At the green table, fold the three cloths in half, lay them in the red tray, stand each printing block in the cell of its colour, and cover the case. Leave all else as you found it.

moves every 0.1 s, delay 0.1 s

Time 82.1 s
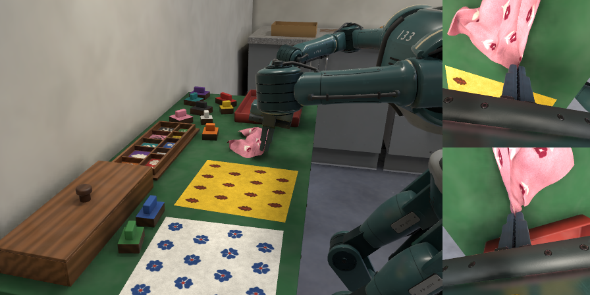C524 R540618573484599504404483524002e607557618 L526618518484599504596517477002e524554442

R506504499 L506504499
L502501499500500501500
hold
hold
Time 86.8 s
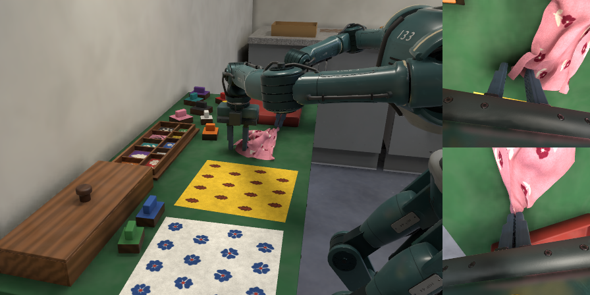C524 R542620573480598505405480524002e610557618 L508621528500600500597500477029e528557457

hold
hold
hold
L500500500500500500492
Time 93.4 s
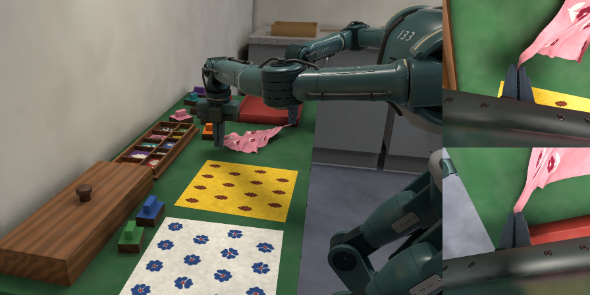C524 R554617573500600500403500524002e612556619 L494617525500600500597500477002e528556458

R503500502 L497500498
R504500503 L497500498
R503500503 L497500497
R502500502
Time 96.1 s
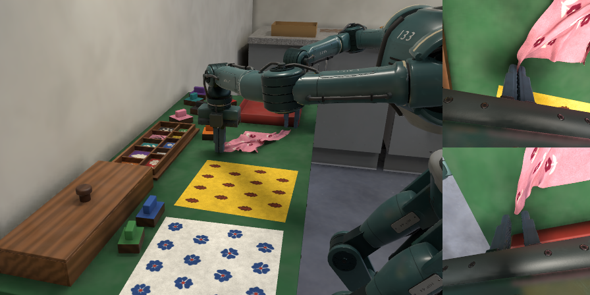C524 R552619571500600500403500524019e610557619 L495621524500600500597500477002e529558458

R482477497
R481486498
R480493498500500500503
R478497498
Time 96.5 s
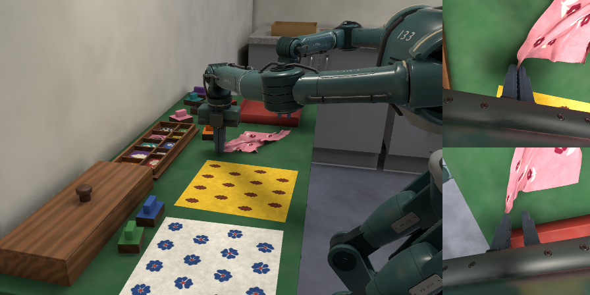C524 R545611570500600500403500524019e604555617 L495621524500600500597500477002e529558458

R475498498500500500495
R472498499
R471498499500500500496
R471499499e479497490
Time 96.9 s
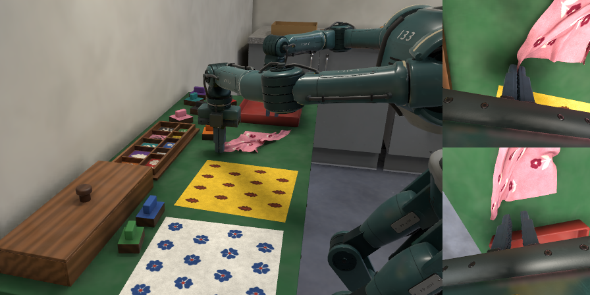C524 R535609569500600500403500524016e596556614 L495621524500600500597500477002e529558458

R474500499
R478500499
R485500499
R493500500
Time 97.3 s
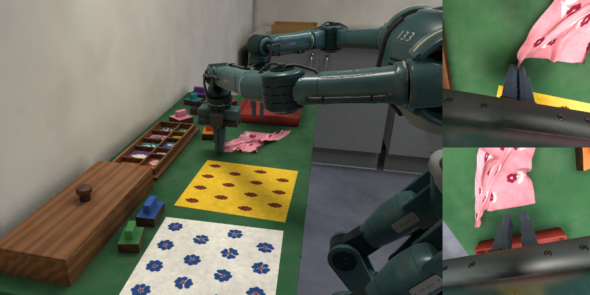C524 R524609569501600500403501524014e587556609 L495621524500600500597500477002e529558458

hold
hold
hold
R500500500
R498503499
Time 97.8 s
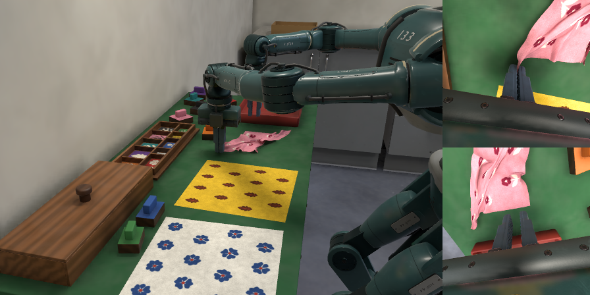C524 R523609569500600500403500524014e586556608 L495621524500600500597500477002e529558458

R496509498
R494515497
R493518497
R494520497
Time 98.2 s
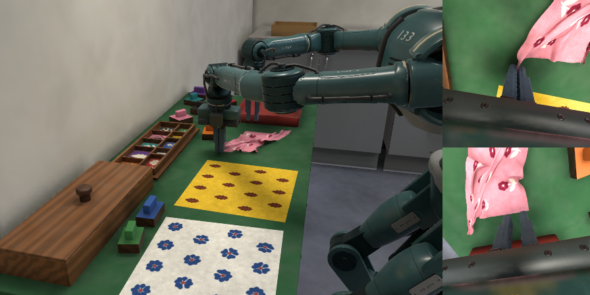C524 R521614568501600500403501524014e585557607 L495621524500600500597500477002e529558458

R496521498
R498520499
R499517500
R500513500
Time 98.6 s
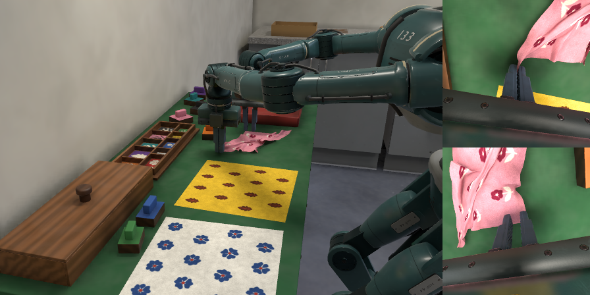C524 R519622567501600500403501524014e583561605 L495621524500600500597500477002e529558458

hold
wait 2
R499503502
R498503504
R497503507
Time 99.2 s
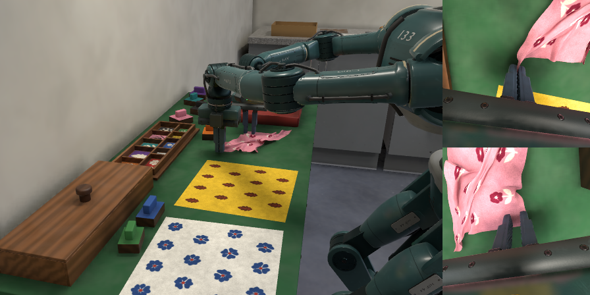C524 R519624567500600500403500524014e583562605 L495621524500600500597500477002e529558458

R496503510
R495503512
R495503512
R495503512
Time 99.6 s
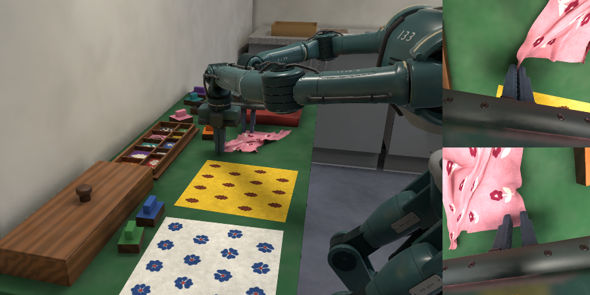C524 R518624570500600500403501524014e583562605 L495621524500600500597500477002e529558458

R496503512
R496503512
R496503512
R496503512
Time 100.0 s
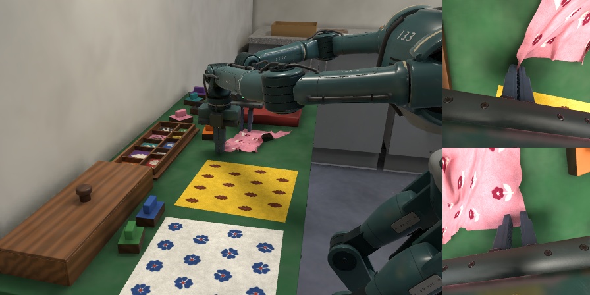C524 R516624574500600499403501524014e583561605 L495621524500600500597500477002e529558458

R496503512
R496503512
R496503513
R496503512
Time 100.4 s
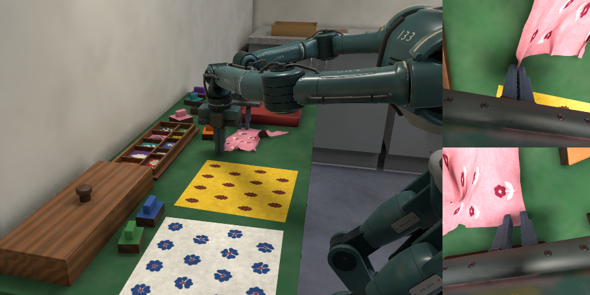C524 R514624577500600499403501524014e583561605 L495621524500600500597500477002e529558458

R496503512
R497503510
R498503508
hold
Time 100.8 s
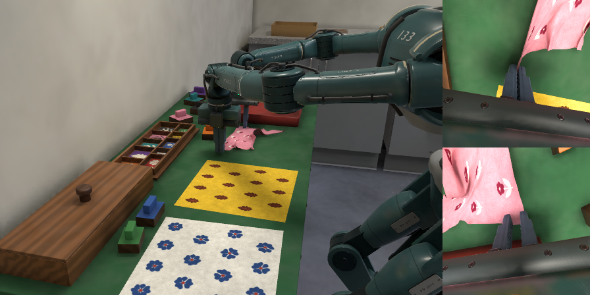C524 R513624581500600499403501524014e583561605 L495621524500600500597500477002e529558458

hold
R500503503
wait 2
L500501500500500500514
L499500500500500500505
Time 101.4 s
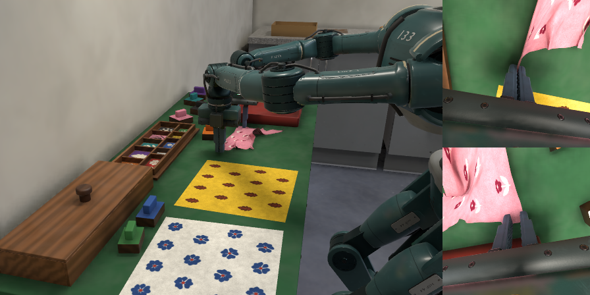C524 R513624581500600499403501524014e583561605 L495621524500600500597500477002e529558458

L499500500500500500505
L500498500
L500497500500500500510
L501495501
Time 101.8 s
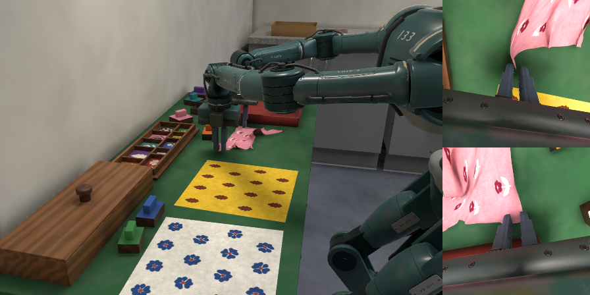C524 R513624581500600499403501524014e583561605 L495621524500600500597500477011e529558458

L503492502e498492501
L508487506
L513483509
L517488511
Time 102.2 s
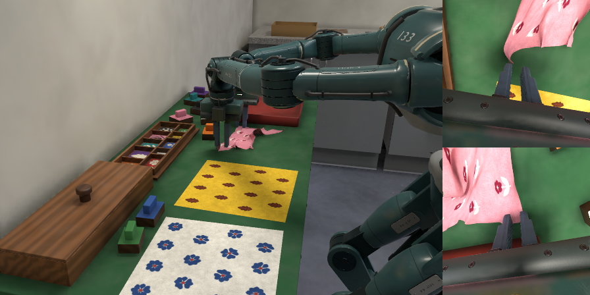C524 R513624581500600499403501524014e583561605 L497616526500600500597500477016e528555457

L517495512500500500503
L517500513
L518502513500500499496
L520505514
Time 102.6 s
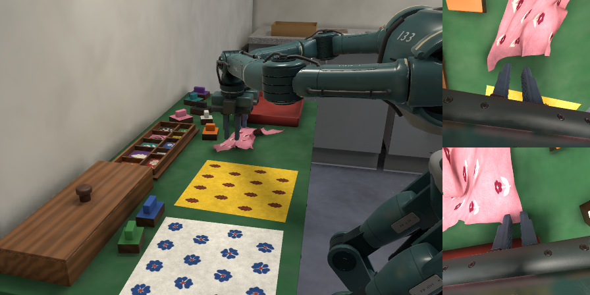C524 R513624581500600499403501524014e583561605 L504614531500600500597501477019e529554460

L520506514
L517507512
L512509508
L507513505
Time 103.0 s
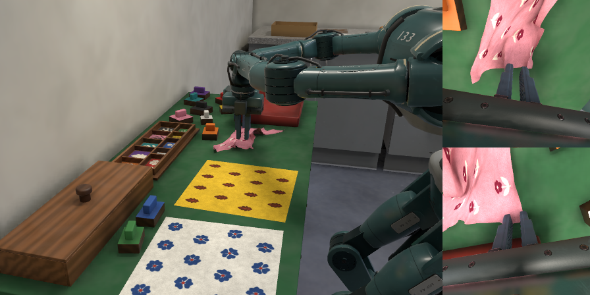C524 R513624581500600499403501524014e583561605 L512616536500600500597500477013e530555463

L504516503
L502516502
L501514501
L500509500
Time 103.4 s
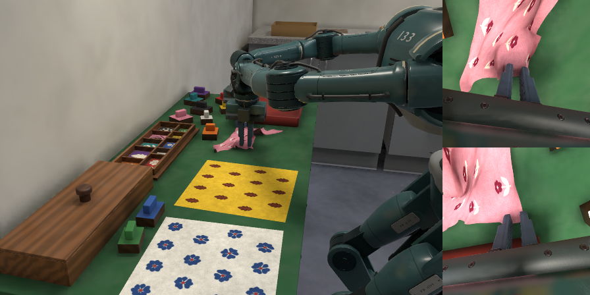C524 R513624581500600499403501524014e583561605 L514623537500600500597500477013e531559465

L500504500500500500497
hold
L500503500499500500509
hold
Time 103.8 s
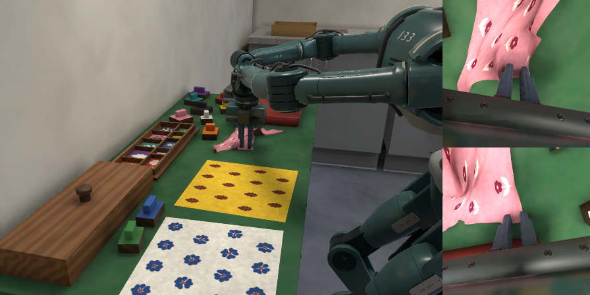C524 R513624582500600499403500524014e583561605 L514624537500600500597500477013e532560465

L500503500500500500500
hold
hold
hold
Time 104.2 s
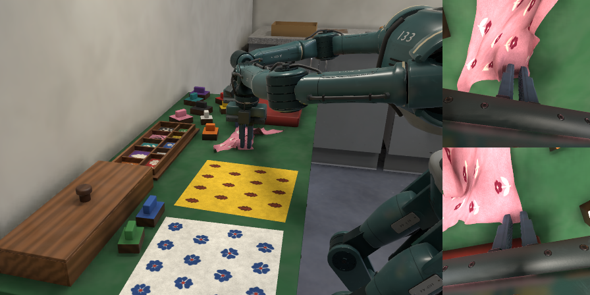C524 R513624581500600499403500524014e583561605 L514624537500600500597500477010e532560465

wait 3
L501503499
L503503497
L506503495e497498493
L508503494
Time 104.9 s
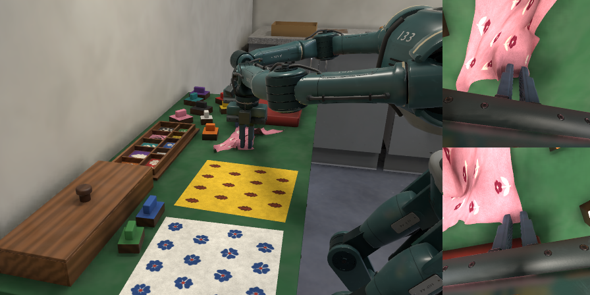C524 R513624582500600499403500524014e583561605 L515624537500600501597501477012e531560464

L509502493
L510502492
L511502491
L511502491
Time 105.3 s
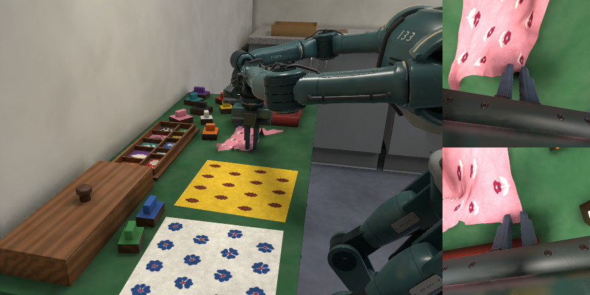C524 R513624582500600499403500524014e583561605 L518624534499600501597501477012e530559461

L512502491
L512502491
L512502491
L511502492
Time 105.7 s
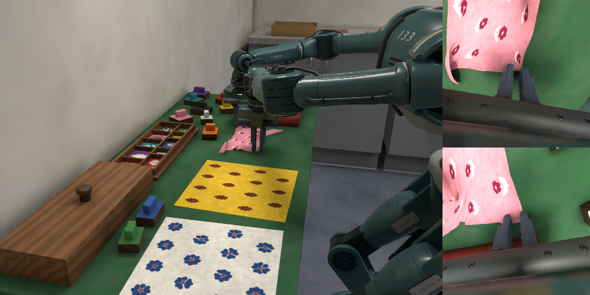C524 R513624582500600499403500524014e583561605 L523624531499600501597501477012e528559457

L510502493
L510502493
L510502492
L511502492
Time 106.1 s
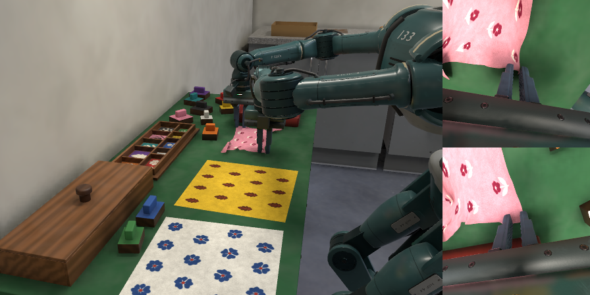C524 R513624582500600499403500524014e583561605 L527624528499600501597501477012e528559454

L511502492
L512502491e498498494
L512502491
L512502491
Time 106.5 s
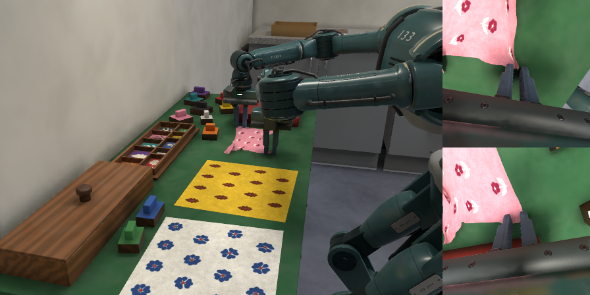C524 R513624582500600499403500524014e583561605 L531624525499600501597501477012e527559451

L512502491
L511502492
L510502493
L509502494
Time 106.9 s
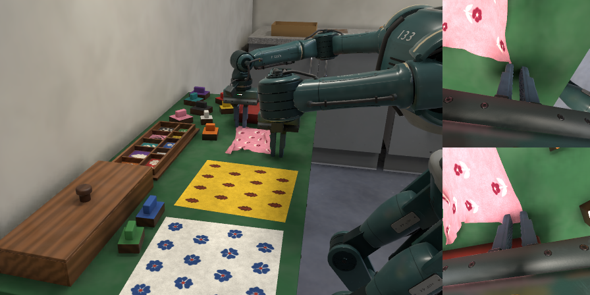C524 R513624582500600499403500524014e583561605 L536624522499600501597501477012e526559448

L507502495
L506502496
L504501497
L502501498
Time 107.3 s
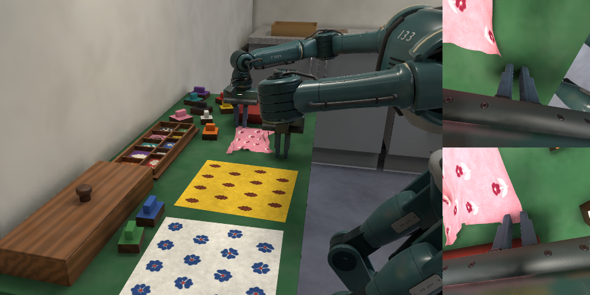C524 R513624582500600499403500524014e583561605 L538624520499600501597501477012e526560447

hold
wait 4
L499496500
L497490501
R500503501 L495487504
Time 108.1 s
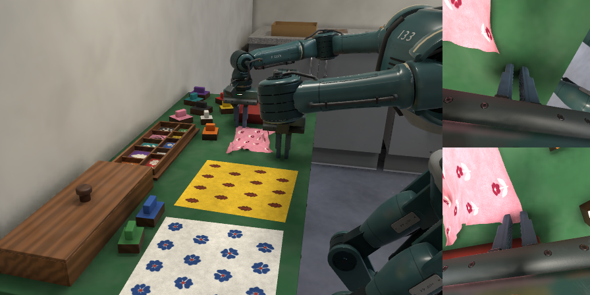C524 R513624582500600499403500524014e583561605 L539624520500600500597500477012e526559447

L494488506
L491492511
L487495516
L485497519
